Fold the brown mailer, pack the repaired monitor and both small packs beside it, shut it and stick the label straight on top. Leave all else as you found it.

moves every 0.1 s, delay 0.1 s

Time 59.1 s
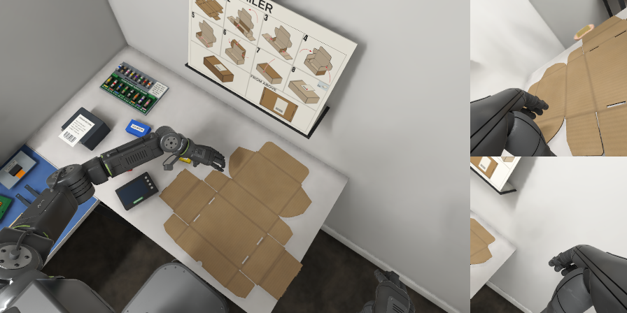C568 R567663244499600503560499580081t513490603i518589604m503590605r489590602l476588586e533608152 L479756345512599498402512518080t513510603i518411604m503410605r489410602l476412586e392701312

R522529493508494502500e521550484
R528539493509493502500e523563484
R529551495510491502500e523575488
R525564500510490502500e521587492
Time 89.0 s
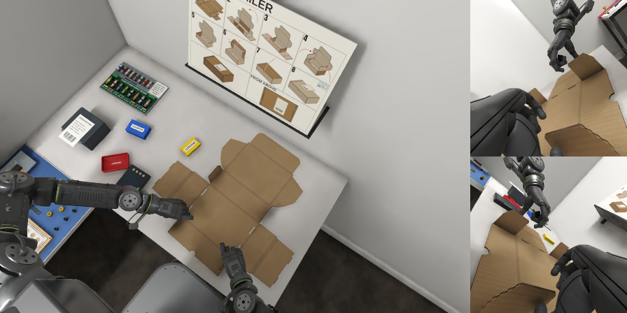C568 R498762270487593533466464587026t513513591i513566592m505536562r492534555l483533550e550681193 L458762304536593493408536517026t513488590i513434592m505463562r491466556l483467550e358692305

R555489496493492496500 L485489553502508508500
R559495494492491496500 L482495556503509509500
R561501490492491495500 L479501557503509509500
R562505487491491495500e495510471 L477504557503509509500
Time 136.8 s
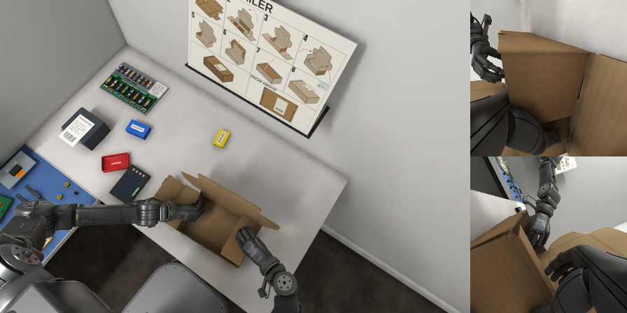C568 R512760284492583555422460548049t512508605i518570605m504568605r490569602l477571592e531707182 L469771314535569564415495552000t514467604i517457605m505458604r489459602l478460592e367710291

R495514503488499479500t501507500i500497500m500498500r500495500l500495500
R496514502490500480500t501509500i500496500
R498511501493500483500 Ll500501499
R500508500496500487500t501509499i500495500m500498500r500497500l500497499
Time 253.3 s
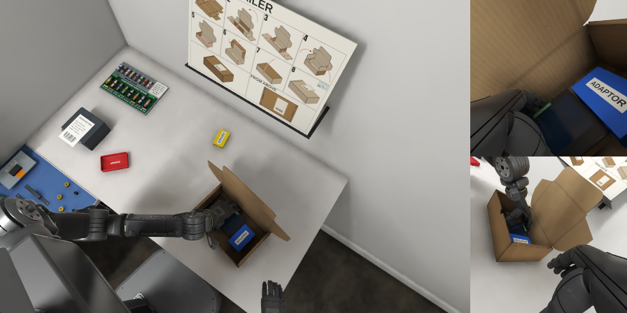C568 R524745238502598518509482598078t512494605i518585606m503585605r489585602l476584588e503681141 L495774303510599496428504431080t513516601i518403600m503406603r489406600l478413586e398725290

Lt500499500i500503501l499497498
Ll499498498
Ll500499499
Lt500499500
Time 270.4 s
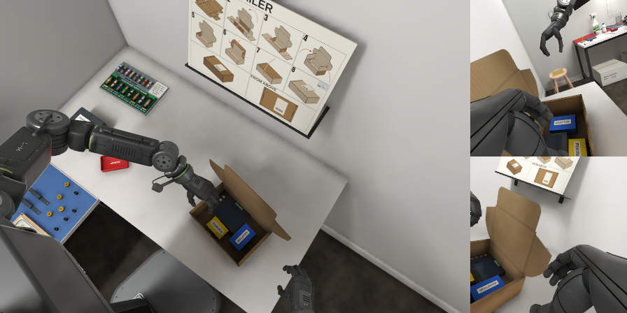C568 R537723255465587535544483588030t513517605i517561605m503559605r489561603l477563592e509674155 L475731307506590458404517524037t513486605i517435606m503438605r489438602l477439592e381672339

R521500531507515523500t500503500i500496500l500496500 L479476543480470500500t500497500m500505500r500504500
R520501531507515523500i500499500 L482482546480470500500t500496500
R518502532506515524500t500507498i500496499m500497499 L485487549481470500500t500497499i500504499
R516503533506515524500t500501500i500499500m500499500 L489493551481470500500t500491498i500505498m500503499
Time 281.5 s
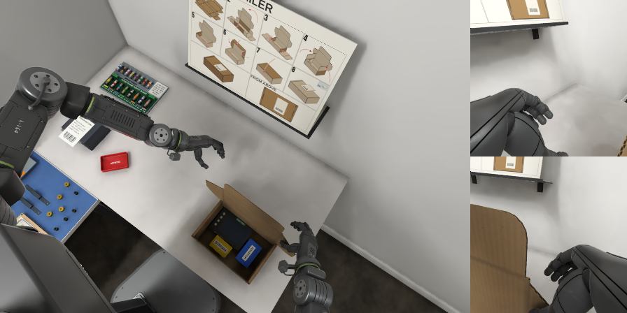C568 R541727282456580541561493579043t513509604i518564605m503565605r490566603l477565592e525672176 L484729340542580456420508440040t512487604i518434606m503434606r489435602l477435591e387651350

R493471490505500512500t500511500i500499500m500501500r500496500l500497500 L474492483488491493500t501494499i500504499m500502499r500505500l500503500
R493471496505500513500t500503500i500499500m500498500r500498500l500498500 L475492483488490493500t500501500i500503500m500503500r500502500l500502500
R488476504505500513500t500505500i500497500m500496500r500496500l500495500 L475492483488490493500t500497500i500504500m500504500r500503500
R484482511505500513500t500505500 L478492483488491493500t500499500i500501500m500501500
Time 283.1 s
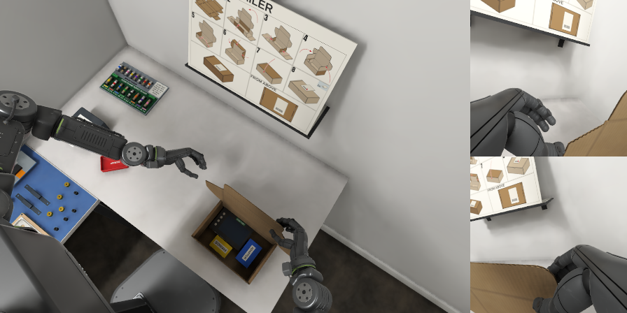C568 R531714286436558550563502578020t513523605i518555605m503555605r490556603l477558592e524673175 L475725330564557449437500422021t513477604i518444605m503444605r489444602l477442592e371661343

Rt500505500i500496500m500495500r500494500l500495500 L520514481t500498500i500503500m500502500
Rt500505500i500496500m500495500r500494500l500495500 L521514480t501493498i500504499r500504500l500504500
Rt500505500i500496500m500495500r500494499l500495500 L516510485t500504502i500500501r500502500l500502500
Rt500505500i500495500m500495500r500494500l500495500 Lt500504501i500503500m500504500r500505500l500505500
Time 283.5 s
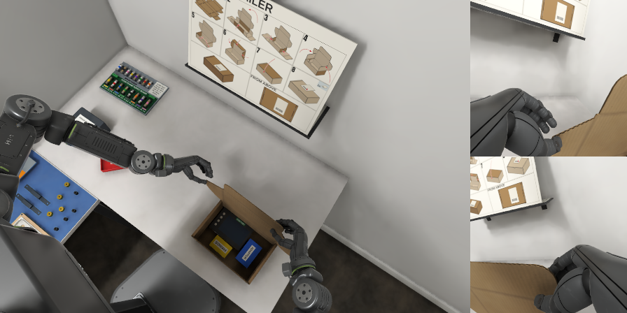C568 R531714285436558550563502578011t513528605i518551605m503550605r490550602l477552592e524673175 L482729324564557448437500422012t513471603i518447605m503446605r489448602l476446592e378665342

Rt500505500m500495500r500494500l500495500 Lr500505500l500505500
Rt500505500i500495500m500495500r500495500l500495500 Li500505500m500505500r500505500l500505500
Rt500505500i500495500m500495500r500496500l500495500 Lm500504500r500505500l501505500
Rt500501500i500495500r500499499l500496500 Li500504500m500504500r500505500l501505500
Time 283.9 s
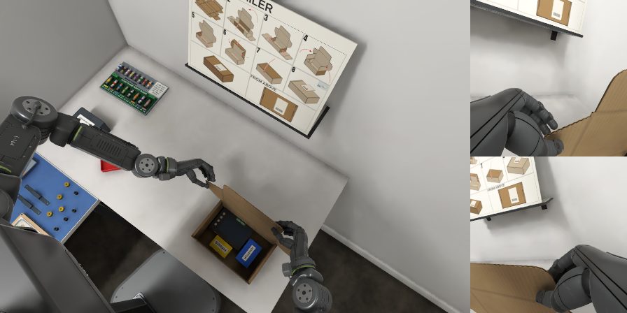C568 R531714285436558550563502578001t513532605i518546605m503545606r489545603l477546592e524673175 L483729323564557449437500422012t513476604i518451605m503451605r489453602l476451592e379666342

Rt500507498i500498499m500498499r500498499l500495500 Li500505500m500505500r500505500l500505500
Rt502520491i499493496m501496497r500496498 Li500505500m500505500l500503500
Rt504531484i499488493m501493495r501496498 Li500505500m500505500
Rt504532482i499486493m501491495r501495498 Lt501489497i499504498m500502499
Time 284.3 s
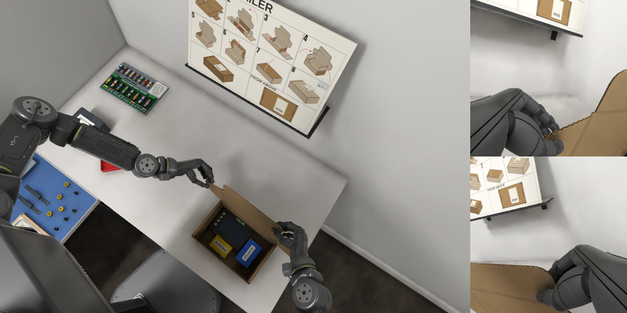C568 R531714285436558550563502578000t513534604i518545605m503545605r489544602l477542592e524673175 L483729323564557449437500422007t513476604i518456606m503457605r489458602l477456592e379666342

Rt504530483i499485492 Lt502477492i499510495m500504497
R499499499501500500500m501490495 L499500499t500496500i500501500m500501500
Rt504529484 Lt500496499i500505498m500502499r500504500l500504500
Ri501484493 Lt501485494i499513494m501506497
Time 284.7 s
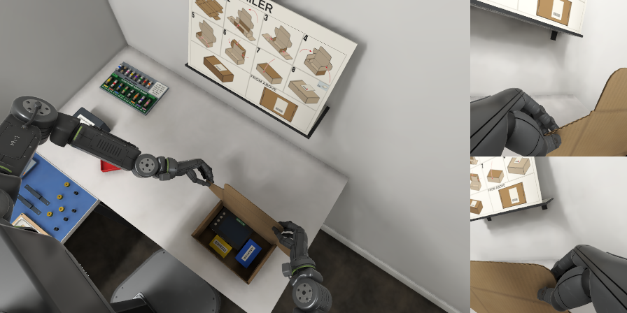C568 R531714285436557551562501578000t513535604i516544604m505544605r489544602l477541592e524673175 L483729323564557449437500422000t513470604i518457605m503458605r489458602l477457592e379666342

R499499500500500500500 Lt503473486i498518490m501508495
Li499516491m501507496r502505497
Lt503473486i500517492m500507497r502506497
hold
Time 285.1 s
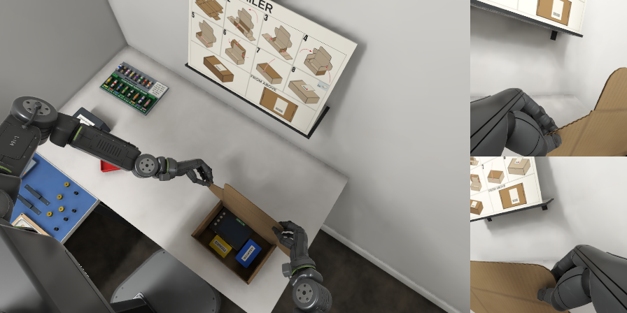C568 R531714286436557551562501578000t513535604i515544605m506544605r489544602l477541592e524673175 L483730323564557449437500422000t514469603i517459605m504459604r489461602l477460592e379666342

Lr501505498
hold
Rm498489494
L499499499500499500500
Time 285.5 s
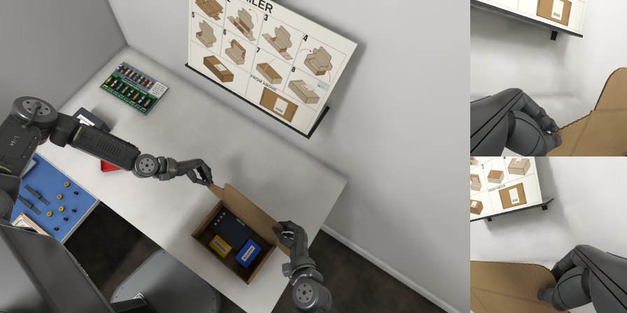C568 R531714286436557551562501578000t513535604i515544605m505544605r489544602l477541592e524673175 L483730323564557449437500422000t514469603i518459605m502460604r489461603l477460592e379666342

R496500495501500499500 L497500495500494500500
R494500492502500498500i501484492m503492496r501495498 L494500491500488500500
R491500489503500497500 L492501488501484500500
R491500488503500497500 L490501485501482500500
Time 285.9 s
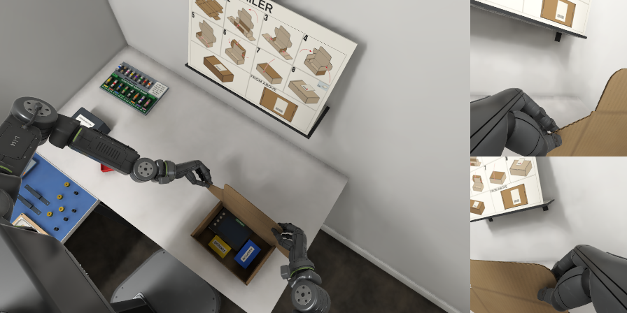C568 R530714284437558552562499578000t513535604i518544605m503544605r490543602l477541592e523673173 L481730322569557456446501416000t514470603i518460605m502460604r489461603l477460592e378667342

R491500490503500498500i499485493m501491495 L489502480501478499500
R494500493 L489503475501474499500
L491504472500470499500
Ri501484492m499490495 L494504471500470499500t501473486m502507496r502506497
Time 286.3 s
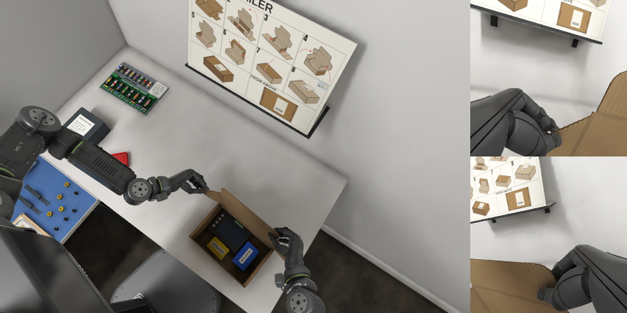C568 R527714281438558553562495578000t513535604i514544605m505544605r490543602l477541592e521673170 L478730316579557476470502405000t514469603i518460605m502460604r489461603l477460592e379674337

L499504472500471499500e517544464
L502503475499474500500e515543460
R498500501500500500500i499485493m501492496 L503503482499481500500
Li498517491m502506497r501503498
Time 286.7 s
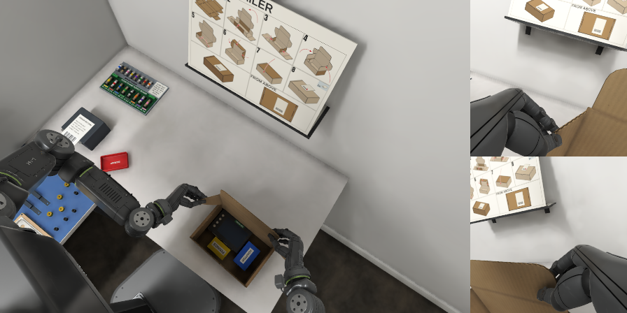C568 R528714281438557553562495578000t513534604i518544605m502544605r490543602l477541592e521673170 L478730309583556500498502400000t514470603i518459605m502461604r490463602l477460592e383686326

hold
hold
Lm501505497r500501499
R498500501
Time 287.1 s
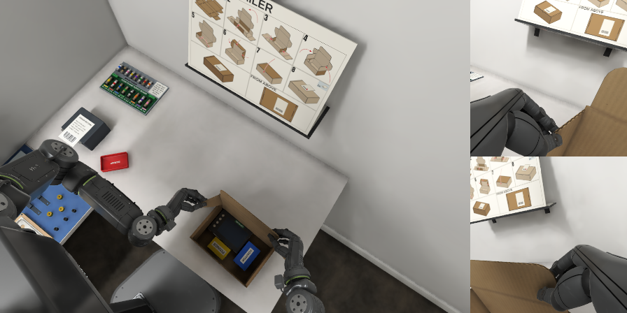C568 R528714281438557553562495578000t513534604i518544605m502544605r490543602l477541592e521673170 L478730308583556503503502400000t515470603i517459605m503461604r490463601l477460592e384688324

L505501493500496500500e501515481
L513499482500487499500e498538439
L516500477500481499500e500549411
L516500478500481500500e504542408
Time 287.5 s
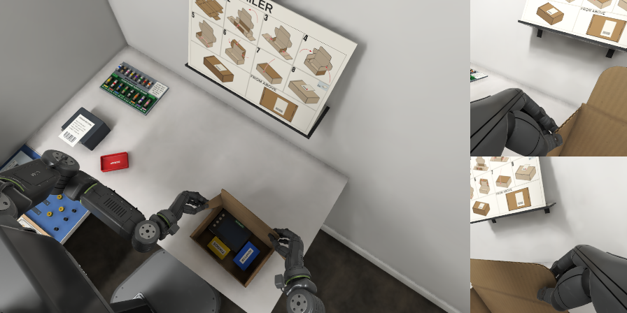C568 R528714281438558553562495578000t513535604i518545605m502544605r490543602l477541592e521673170 L481730305582555512513502401000t516470604i517457606m504459604r490464601l477460592e383697311

L511501483500486500500t498473486e506527430
hold
Rt503529484m502491495 Lt496474487
L503501497499500499500
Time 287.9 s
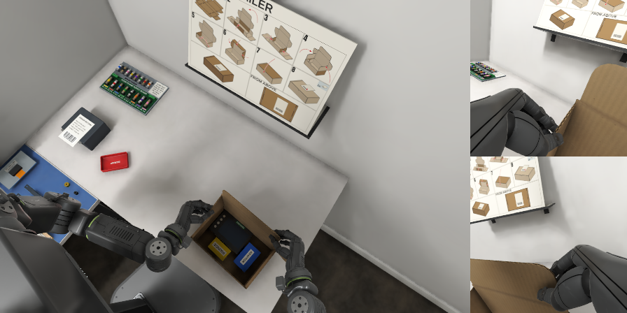C568 R528714280438558553562495578000t513535604i518544605m502544605r490543602l477541592e521673170 L483730302580556524527503404000t516469603i517456606m504459605r490464601l477460592e384704294

hold
hold
L504501496498507500500t498480492i499516493m500506497e496499499
L506500494498513501500t498493498i500505498m500502499e490499499
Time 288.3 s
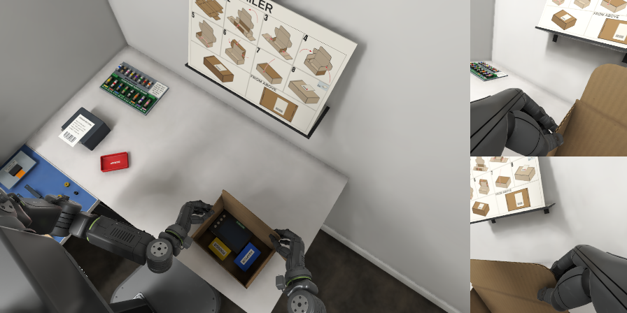C568 R528714280438558553562495578000t513534604i518544605m503544605r490543602l477541592e521673170 L483730301579556523527502404000t516470604i517456606m503459605r490464601l477460592e384704293

L508500492498519501500t500500499i500499500m500499500r500499500l500499500e485497501
L509500492498523501500t498499499i500501499m501499500e484496506
L508500494499526500500t497499499i500504499m500499500e483492518
L507500496500529500500t496498499i500507498m500499500r500499500l500499500e484489530
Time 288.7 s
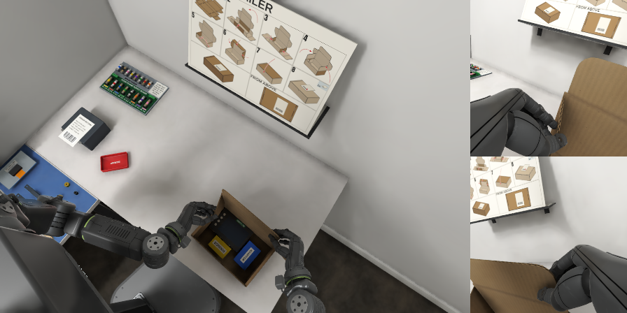C568 R528714281438557553562495578000t513535604i518544605m503544605r490543602l477541592e521673170 L486730298582558505506500400006t518473604i517449607m504458604r490463601l477459592e380703294

L504499499500529499500t498502499i500502498m500495500r500496500l499496500
L500499501500528499500t498509501i500490498m500490500r500487501l500485501
L499499501500520499500t497513501i500482497m500486500r499476503l500482501
L498499501t497509501i501482498m500488501r499481501l500485500
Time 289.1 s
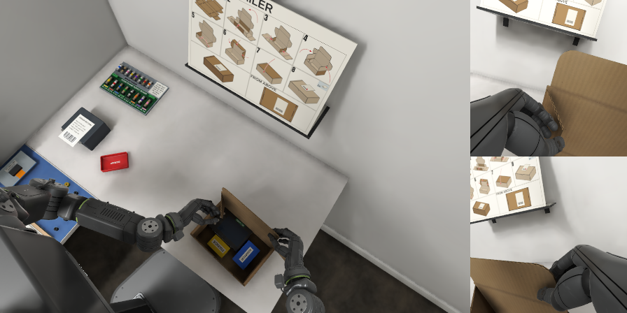C568 R528714281438557553562495578000t513535604i518545605m503544605r490543602l477541592e521673170 L487730297580557481476501403018t515478604i517446604m503449604r490451602l476447593e376698305

Lt498504501i501486499m500490501l501494499
Lr500496499l501495499
hold
Li501498501
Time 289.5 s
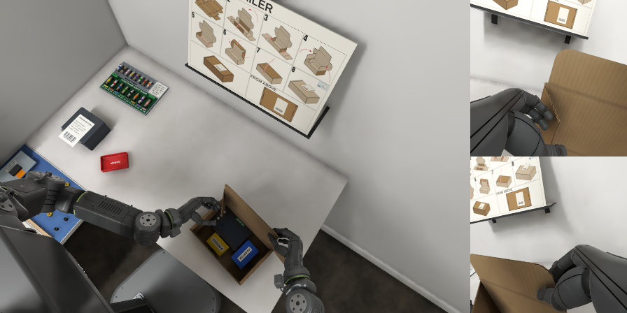C568 R527714281438557553562495578000t513535604i518545605m503544605r490542602l477541592e521673170 L487730297579557478472501404033t513483605i518433603m503440605r490439602l477438592e375697307

Li501500502
L498500501500501500500i500502502
Ri498484492r500498499 L496500506501507501500i500503502
L492500512502514503500i500504501
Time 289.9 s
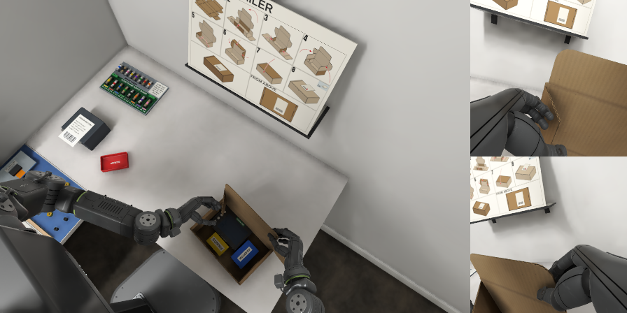C568 R528714281438557553562495578000t513535604i518545605m503543605r490542602l477541592e521673170 L487730298578557476470501404033t513482605i518435605m503439605r490439602l477437592e374696308

L489500518503519503500
R498499500500501500500t501523489i497489494m501493496 L487500521503520504500i500502500
R498499499498506501500t500508497i498496498m500498499r500499500 L487500522504520504500i500501500
R497499496497512502500t499500500i500501500m500501500r500501500l500501500 L487499522504520504500
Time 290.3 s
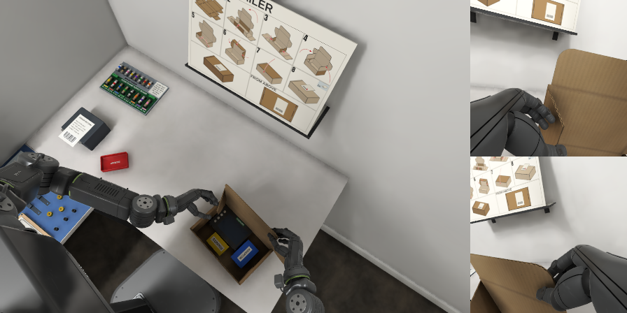C568 R528714281439558554564496577000t514534604i518545605m503544605r489542602l477541592e522672169 L483730303570561463451503413030t513482605i518439606m503439605r490439602l477437592e371688321

R497499496497514503500t500499500i501501500m500501500r500501500l500502500 L487498523505520505500
R498498498t500499500i501502501m500502500r500502500l500503500 L489498525507520505500e504458542
R500498500t500498499i500503500m500502499r500502499l500503500 L490493527506518504500t500498500i500502500m500502500r500504500l500504500e507455541
R500499501500502501500t500495499i500506500m500507499r501503499l500508500 L490485527503512502500t500492498i500504499m500502499e504455536
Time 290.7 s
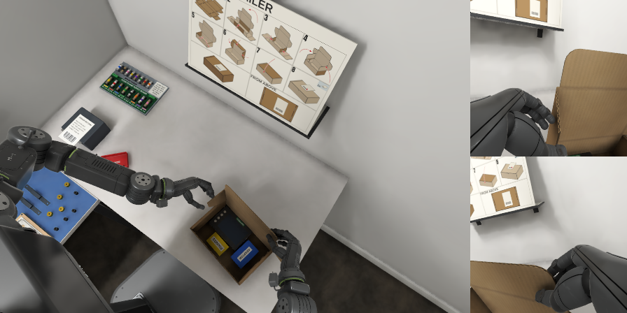C568 R527714281444558560573499569003t514531605i520547606m503546605r489545602l477544592e523669168 L480730311557567453433505426030t513482605i518440606m503440605r490440602l477438592e372676334

R504500495500502501500t499488499i499510500m500511500r501512500l500514500 L491475523499506500500t500497500i500503500m500502500r500501500l500501500e500457529
R512500483500505500500t499490500i499509500m500510501r500510500l500511500 L495468517497503499500t500495499i500503500m500501500r500501500l500501500e502460525
R519502471500507500500t499494501r500509500 L503465512496502498500t500489498i500506499m500503500e508462523
R524505464500509500500i499502500l500505500 L511466509495501498500t500499500i500501500m500501500e516465521
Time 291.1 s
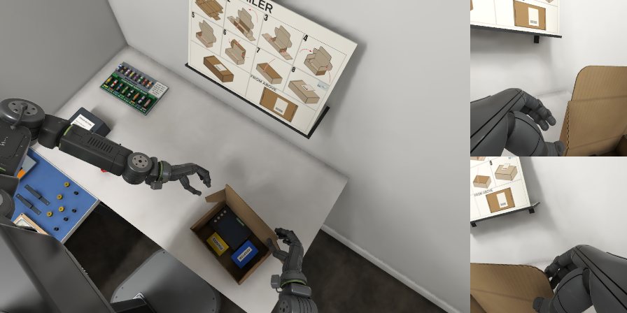C568 R531714277446557562576500566023t513521604i519557605m503557605r490556602l477556592e523666165 L478721317554566449429505430019t513475604i518444605m504442605r490442602l477441592e373662342

R524510462500509500500i499501500 L520471509495501498500t499503501i500499500m500501500e523471518
R523515462500509500500r500501500 L528480509495501498500e529481514
R521519463500509500500 L532489505496501498500e534491510
R518522463500510500500 L533495496496501498500t500501500e537497507
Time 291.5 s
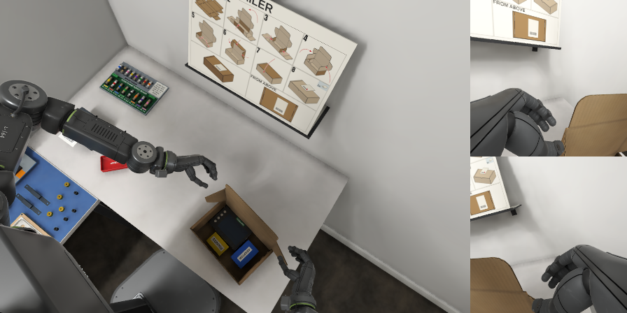C568 R538719265453557567582500558024t513521605i518558605m503557605r490558602l477560592e519664157 L487714320555562444428502431022t512477605i518444605m504443605r490443602l477441592e381655347

R515520467500509499500 L532499485496501498500e538501504
R509514477 L530501478496501498500e539502502
L524502477497501498500e535503500
L515501484
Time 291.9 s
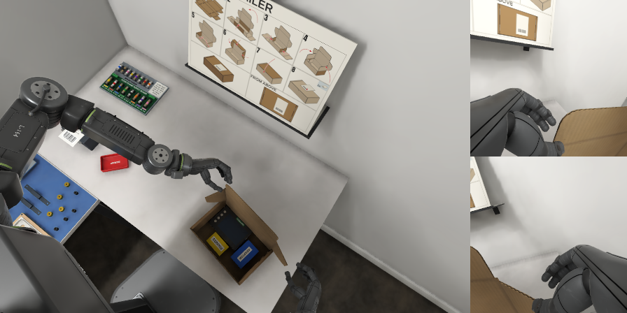C568 R543724257458557570586500551024t513521605i518558605m503557605r490558602l477560592e512669153 L497714314556558441427501432022t512478605i518444605m504443605r490443602l477441592e393655348

hold
hold
hold
hold
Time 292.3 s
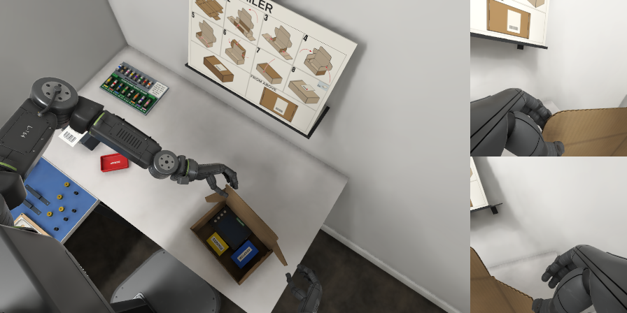C568 R543724257458557570586499551024t513521605i518558605m503557605r490558602l477560592e511669153 L498714312556558440427501432022t512478605i518444605m504443605r490443602l477441592e396655348

hold
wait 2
L498500501
hold
hold
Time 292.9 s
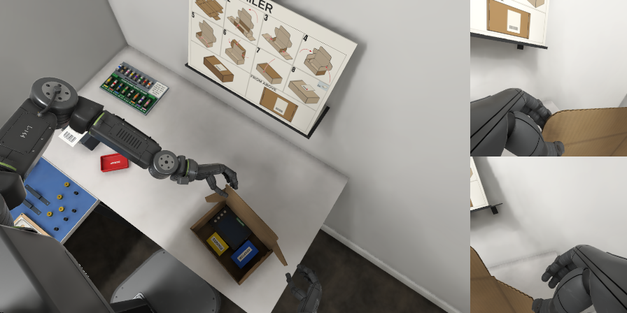C568 R543724257458557570586500551024t513521605i518558605m503557605r490558602l477560592e511669153 L498714312556558440427501432022t512478605i518444605m504443605r490443602l477441592e395656348

hold
hold
R493504508t500504500i500496500m500496500r500496500l500496500 L498500499
R487510516500501500500t500508498i500497499m500498499 L497500498500501499500t500497500i500502500m500503500r500502500l500503500
R482514522t500503500i500498500m500498500r500499500l500498500 L497500498t500495500i500505500m500505500r500504500l500505500e500500500
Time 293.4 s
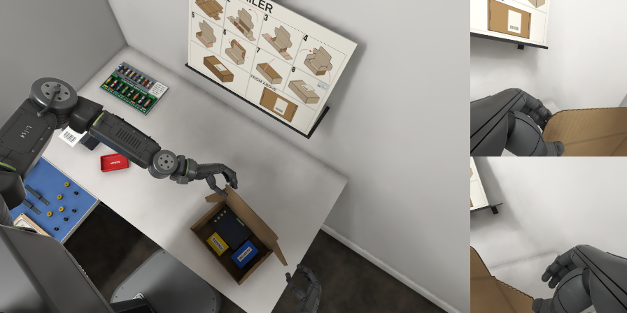C568 R542725258458557571586500551021t513523605i518556605m503556606r490556602l477558592e513669154 L498714312556558440427501432022t512478605i518444605m504443605r490443602l477441592e395656348

R482515523500502500500t500505499i500498500m500499500r500496500l500495500 Lt500495500r500504500l500505500
R487511516t501511497i500494499m501496499r500495500l500495500 Lt500495500i500505500m500505500r500504500l500505500
Rt500503500i500497500m500496500r500496500l500495500 Lt500495500i500505500m500505500r500504500l500505500
Rt500501501i500496500m500495500r500496500l500494500 Lt500495500i500505500m500505500r500504500l500505500
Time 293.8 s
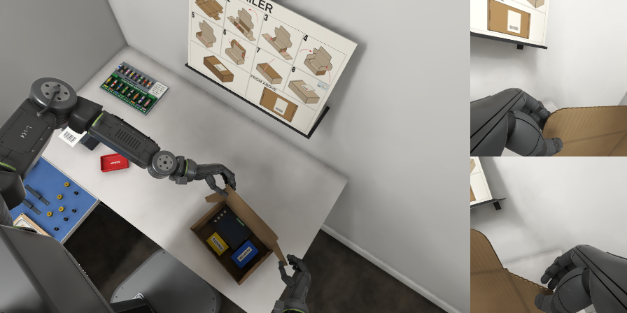C568 R537729265460557571587500549008t513532603i518551605m503553605r490551602l477553592e519667160 L498714312556557440426501432010t512472605i518449605m504449605r490447602l477447592e395656348

Rt499499502i500498501m500496501r500496500l500494500 Lt500495500i500505500m500505500r500504500l500505500
Rt500502500i500496500m500495500r500496500l500494500 Lt500495500i500505500m500505500r500504500l500505500
Rt500504500i500496500m500495500r500496500l500495500 Lt500495500i500506500m500505500r500504500l500505500
Rt500505500i500495500m500494500r500496500 Lt501495498i500503499m500501499r500507500l500505500
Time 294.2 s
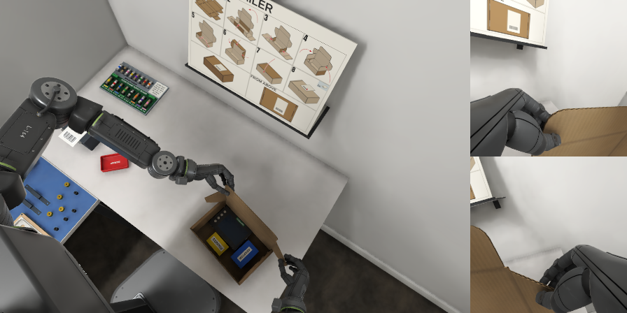C568 R537730265460557571587500549004t513532604i518548605m503547605r490547602l477546592e520667160 L498714312556557440426501432001t512467605i518454606m503454606r490452602l476453592e395655348

Rt500503500i500495500m500495500r500496500 Lt502484493i499508496m500503498r500507500
Rt500502499m500499499r500496500 Lt503474486i498513493m500506496r500506499
Rt501514495i500495498m500497498r500496500l500498500 Lt504471484i499514492m500507496
Rt503525488i499490495m501495496r500498499 Lt504471485i499516492m501508496r501506497l500501500
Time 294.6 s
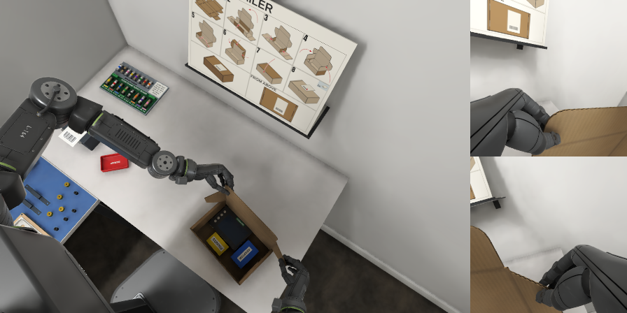C568 R537730265460557571587500549000t513531605i518544606m503544606r490543603l477544592e520667160 L498714312556557440426501433000t512465604i516455605m503455605r489456603l476457592e395656348

Rt504531484i499487493m501492496r501496498 Lt504473485
Rt503529484r501495497
Rt503528485i498486493l500499500
Rr500496498
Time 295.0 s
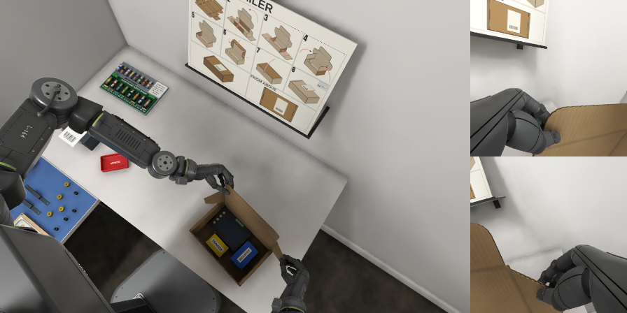C568 R537730265460557571587500549000t514534604i523544605m504544605r490543602l477542592e520667160 L498714312556557440426501433000t514465604i520455605m504456605r489457602l476458592e395656348

R497498500i495486493
R492499498501507500500 L497499498501500499500
R488500495500515500500 L496499497
R484501494500522500500 L496499496501500499500
